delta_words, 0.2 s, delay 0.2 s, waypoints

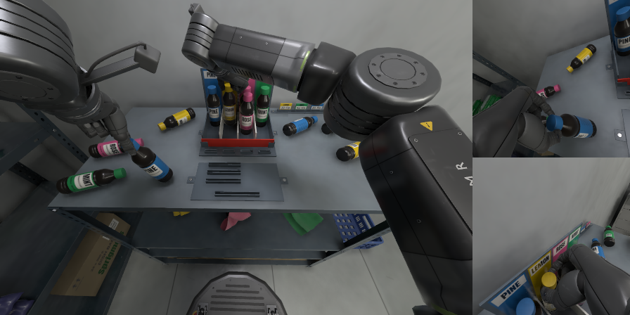R -26 230 531, -26 81 52, 91 2 42, 13, tips 14 28 124, 15 66 125, 7 45 62, -10 43 56, -22 42 51. L -232 232 250, 0 100 0, 58 0 -81, 13, tips 15 -28 124, 15 -66 125, 6 -45 63, -10 -43 56, -22 -42 51. Base. Head 2 40. Camera 1289, 0 74 67, 100 0 0

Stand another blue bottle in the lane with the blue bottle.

R right 1 down 3 tipaway 0 close 13t502515495i502486496m500500500r500499500l501499501 L right 1 up 1 tipaway 0 close 13t501486496i502515495m500500500r500500500l501500501 B500500500
